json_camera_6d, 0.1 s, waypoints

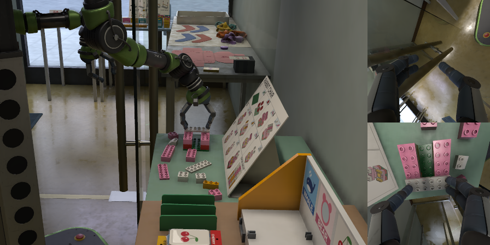R 50 8 1600, -3 93 37, -100 -5 5, 67, tips 0 -42 145, 12 42 147, -12 42 147. L -315 -196 1730, 47 72 51, -79 60 -12, 41, tips 0 29 145, 12 -28 147, -12 -28 147. Base. Camera 1436, 2 -93 -37
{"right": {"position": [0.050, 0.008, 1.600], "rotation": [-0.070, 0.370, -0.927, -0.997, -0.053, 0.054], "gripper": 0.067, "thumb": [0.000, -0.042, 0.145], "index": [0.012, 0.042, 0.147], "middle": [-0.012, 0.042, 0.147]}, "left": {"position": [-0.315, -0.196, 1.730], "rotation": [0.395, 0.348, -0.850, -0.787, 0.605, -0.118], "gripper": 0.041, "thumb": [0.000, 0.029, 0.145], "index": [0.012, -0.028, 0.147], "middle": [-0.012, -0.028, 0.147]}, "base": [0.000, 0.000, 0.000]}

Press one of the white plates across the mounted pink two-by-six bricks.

{"right": {"position": [0.047, 0.023, 1.603], "rotation": [-0.068, 0.368, -0.928, -0.997, -0.057, 0.051], "gripper": 0.052, "thumb": [0.000, -0.021, 0.142], "index": [0.012, 0.025, 0.144], "middle": [-0.012, 0.025, 0.144]}, "left": {"position": [-0.315, -0.196, 1.730], "rotation": [0.398, 0.346, -0.849, -0.789, 0.602, -0.125], "gripper": 0.040, "thumb": [0.000, 0.029, 0.146], "index": [0.012, -0.029, 0.146], "middle": [-0.012, -0.029, 0.146]}, "base": [0.000, 0.000, -0.001]}
